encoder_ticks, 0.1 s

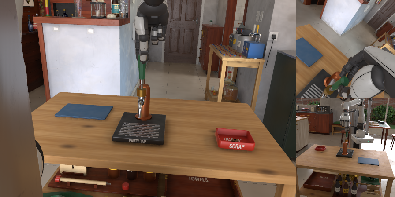R joints 46 7 94 9 58 -57, 536 -361 290, -1 2 -100, 97 -25 -1, 20, tips 21 47 176, 34 89 177, 9 87 177, -14 58 81, -31 59 73. Torso joints 454. Camera -264 -118 443, 89 -30 -34, -31 -95 3
2568,2124,3118,2147,2713,1397,20,21,47,176,34,89,177,9,87,177,-14,58,81,-31,59,73,454

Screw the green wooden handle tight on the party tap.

2526,2085,3161,2033,2624,1670,5,24,73,167,32,78,174,8,76,173,-14,60,79,-31,60,72,454
